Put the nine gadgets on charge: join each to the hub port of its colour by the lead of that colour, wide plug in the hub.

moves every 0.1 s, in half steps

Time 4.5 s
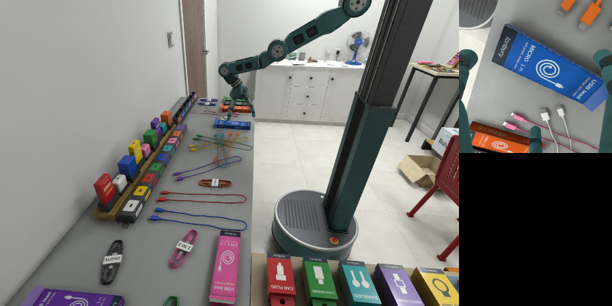C531 R515625558500600500401500516148t500416653i573542653m427542653e558542549

hold
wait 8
R498498500500502500500
R482492505506510506500
R465482512511522513500t500503500i498499500m502499500
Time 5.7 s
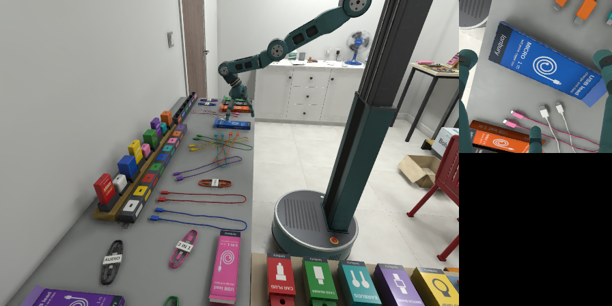C531 R513624559497600503402497520148t500416653i573542653m427542653e557541549

R443474519515536521500t500508500i493496500m507496500
R431468524518546527500t500512500i490494500m510494500
R422464529516550533500t500511500i490494500m510494500
R420466529510550539500t500508500i491495500m509495500
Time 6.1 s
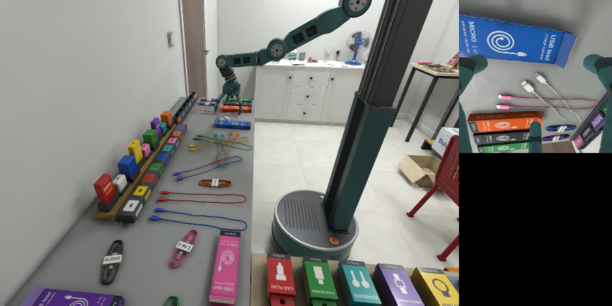C531 R498617564481597517416475548126t500429653i562536653m438536653e557541550

R420466529507546544500t500505500i491495500m509495500
R423466526503542548500t500504500i491495500m509495500
R425464526497538552500t500505500i491495500m509495500
R429462526495534556500t500507500i491495500m509495500
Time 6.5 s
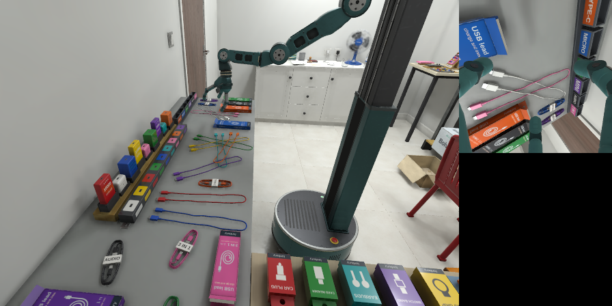C531 R481609570456586527447451569106t500435653i552530653m448530653e561546551

R445466521495526548500t500508500i490494500m510494500
R463474514496518536500t500509500i490494500m510494500
R480486507499510520500t500508499i490494498m510494498
Rt500508500i490494493m510494493
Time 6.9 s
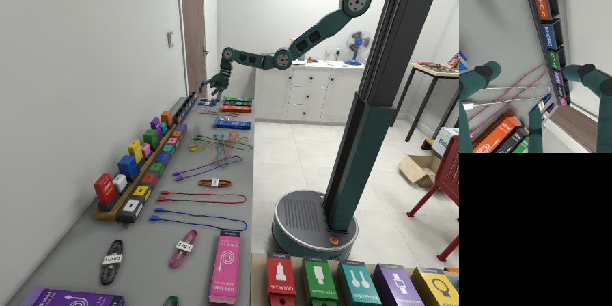C531 R474604573442575532468443576081t500445652i540523652m460523652e566551552

R498500500500500502500t500508500i490494489m510494489
Rt500510500i489494486m511494486
Rt500512494i490494490m510494490
Rt500512489i491495494m509495494
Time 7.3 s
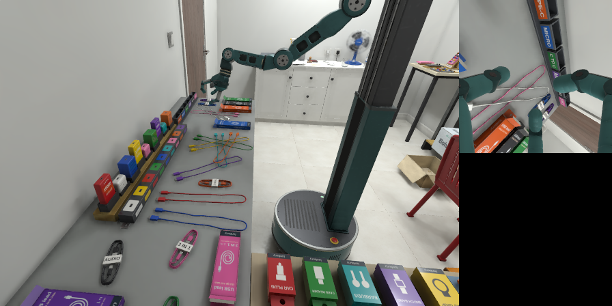C531 R474604573441575531468443576056t500456652i528516639m472516639e566552552

Rt500511486i491495498m509495498
Rt500511489
Rt500509494i495497500m505497500 B500500501
Rt500507498i495497500m505497500 B502500505
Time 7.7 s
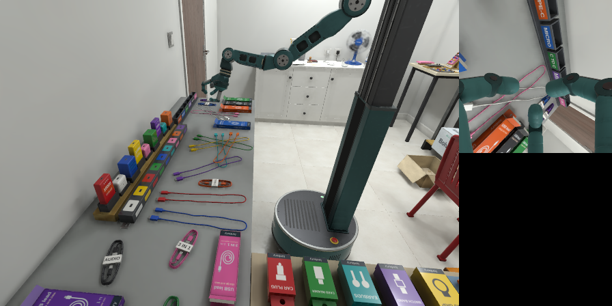C531 R474605573441575531468443576032t500471637i519511637m481511637e566552552

Rt500506499 B506500512
Rt500505500 B511500520
R496502498t500506500 B515500528
R496502496t500506500 B518501536
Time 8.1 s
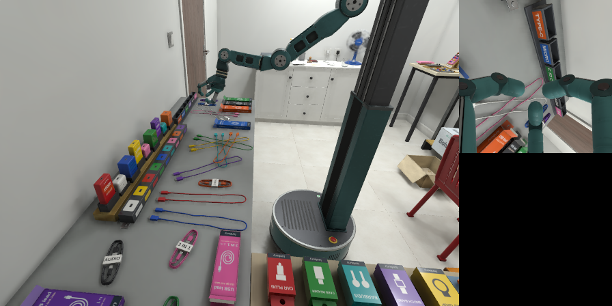C531 R467604563439575528463443573022t500478637i516509637m484509637e561552548

R496502496t500502500 B522501543
Rt500504497i494496496m506496496 B525501549
R500500498t500502500i500500499m500500499 B529501555
Ri501501500m499501500 B532502562
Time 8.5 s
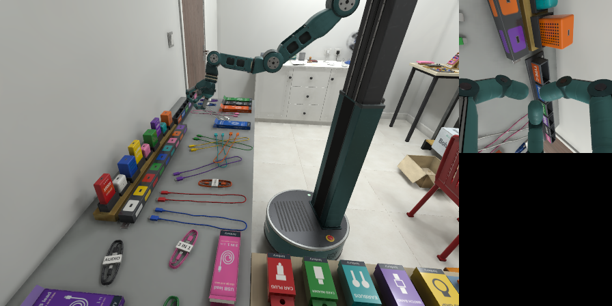C531 R454604537436575518453443567016t500482636i513508635m487508635e550552537

B535502568
B537503572
B539503576
R500500496500498500500 B541503579
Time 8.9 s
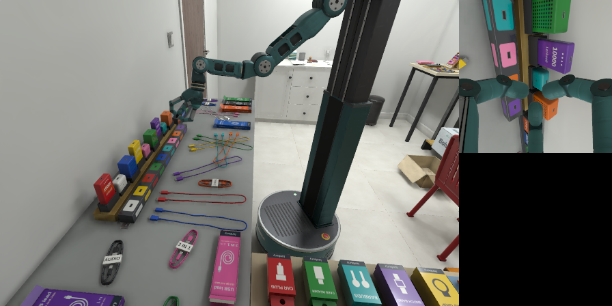C531 R442605496434575505439443556020t500482637i516509636m484509636e536552518

B543503581
B544504585
B545504588
B546504588
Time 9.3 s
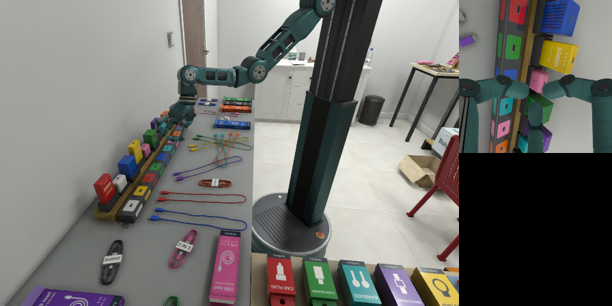C531 R439605448435575488427443539020t500482637i516509636m484509636e525552492

R502500498 B546504587
B546504588
B545504587
B544504584
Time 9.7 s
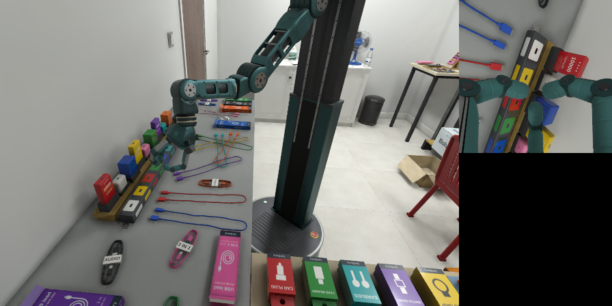C531 R448605398440575472420443519020t500482637i516509636m484509636e520552463

B543504582
B541504578
B539503575
B537503570
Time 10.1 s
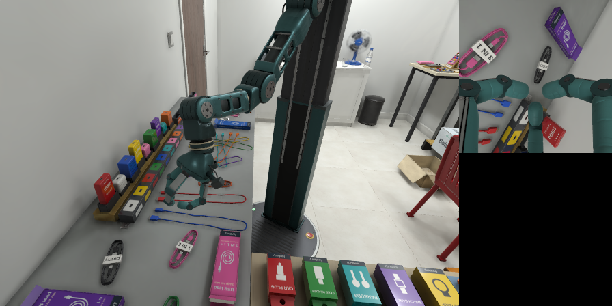C531 R467605358448575459418443501020t500482637i516509636m484509636e523552437

R500498502 B535503566
R500498502 B532503561
B528502554
R500498502 B525502546
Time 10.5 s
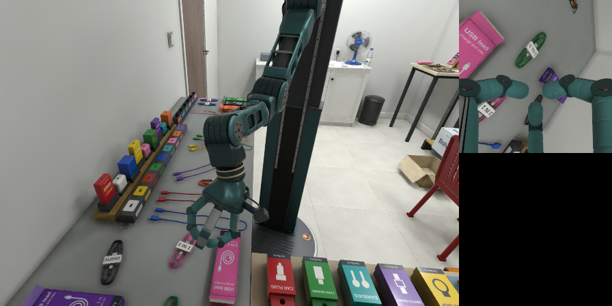C531 R487605330456575451419443486020t500482637i516509636m484509636e529552416

B521502541
B518502535
B514501527
R498498502 B510501519
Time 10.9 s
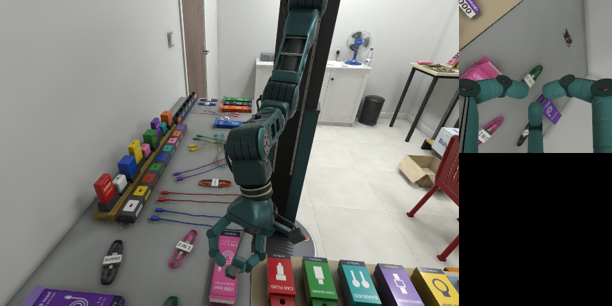C531 R499605317460575447421443479020t500482637i516509636m484509636e534552405

B506501512
R496498504500502500500
hold
hold
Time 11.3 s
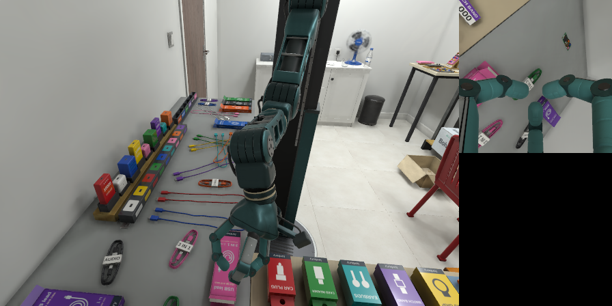C531 R500604315461575447421443479020t500482637i516509636m484509636e534552403

hold
hold
hold
hold
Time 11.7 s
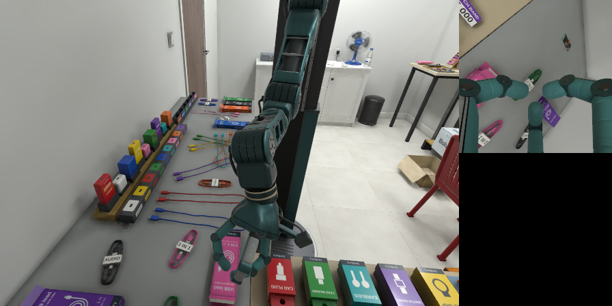C531 R501605315461575447421443478020t500482637i516509636m484509636e535552403

hold
hold
R483506517500512496500 B500500500
R462512534500524494500
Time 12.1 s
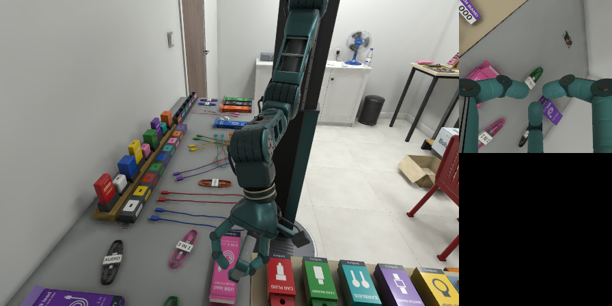C531 R500605316460575447420444480020t500482637i516509636m484509636e534552404

R441520557497538490500
R428524570497548486500
R423526581495554486500
R423522581493554486500
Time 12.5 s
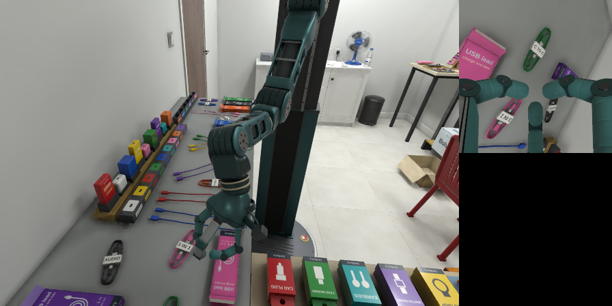C531 R484610332451578462413452513020t500482637i516509636m484509636e531558412

R425524582491554488500
R425522582491556488500
R427522582489556489500
R429522582487556489500
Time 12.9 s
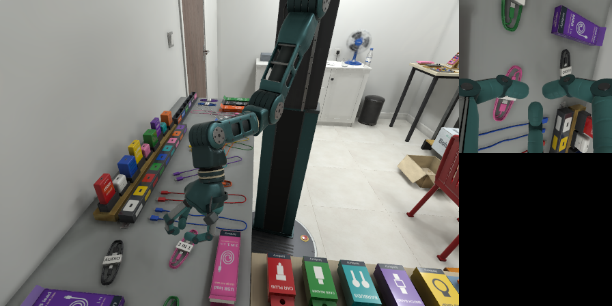C531 R469615349446581477422462549020t500482637i516509636m484509636e528563422

R429522584485554491500
R429524586483554491500
R431526586482556493500
R433528584482556493500
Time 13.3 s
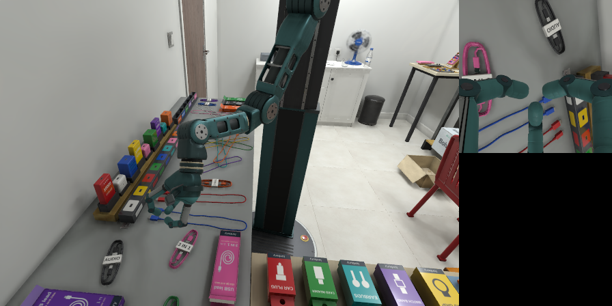C531 R456619365445582487441473576020t500482637i516509636m484509636e526567431

R435536582482554493500
R440546578482550495500
R459552554486534499500
R478550527492518500500
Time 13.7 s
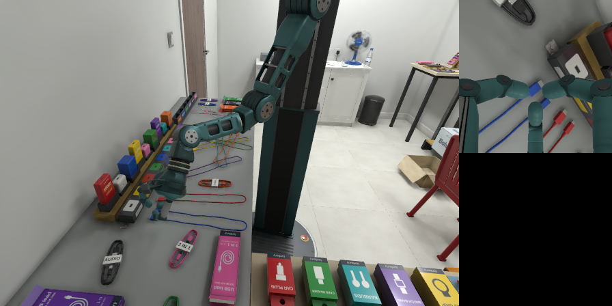C531 R444629381445584495471486595020t500482637i516509636m484509636e524568438

R492532508
R498512502
hold
R500500500500500500500
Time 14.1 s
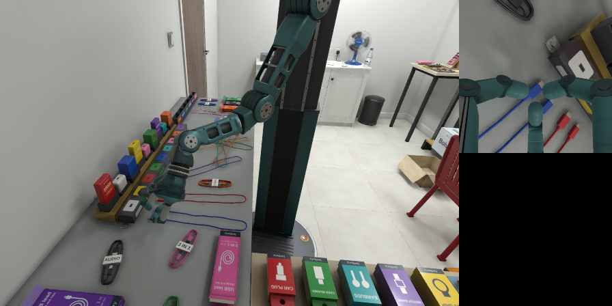C531 R443632382445583496472486595020t500482637i516509636m484509636e523568438

hold
R502500498496502502500
R506510496481504513500
R508520496467506522500
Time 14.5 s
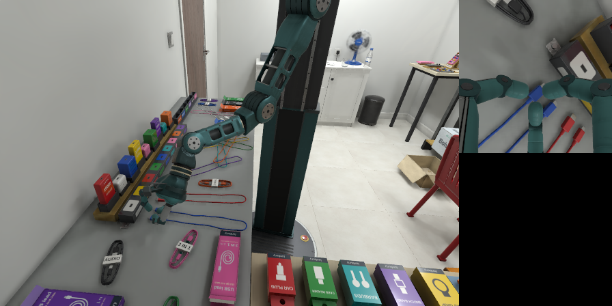C531 R443634381441580490475493596020t500482637i516509636m484509636e525569439

R508526500473506518500
R502524502
R500518502498500502500
R498512506
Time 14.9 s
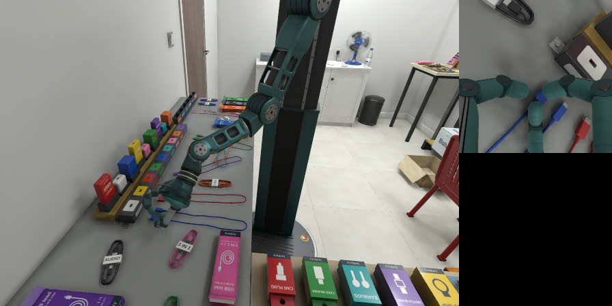C531 R444637381436575485477500597020t500482637i516509636m484509636e528571442

R501506512502500500500
R505502518504500498500
R505504518508498494500
R503506516514498491500m499501501
